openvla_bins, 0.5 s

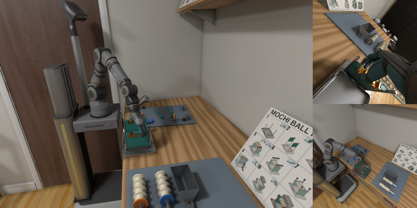R -68 142 915, 13 85 51, 24 47 -85, 25, tips 13 20 105, 20 58 106, 6 58 106. Base. Camera 1391, -5 -93 -37

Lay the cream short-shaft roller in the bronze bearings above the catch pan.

134 99 109 118 92 113 174 128 116 128 128 140 128 128 140 128 128 128 128
